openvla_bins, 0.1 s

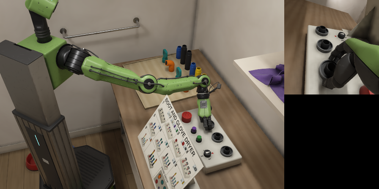R 345 149 1495, 25 76 60, -20 64 -74, 52, tips 15 12 124, 23 79 126, 6 79 125, -10 43 56. Base. Camera 1187, -2 -75 -67

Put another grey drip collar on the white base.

128 128 128 128 128 128 143 128 125 128 128 130 128 128 130 128 128 128 128 128 128 128
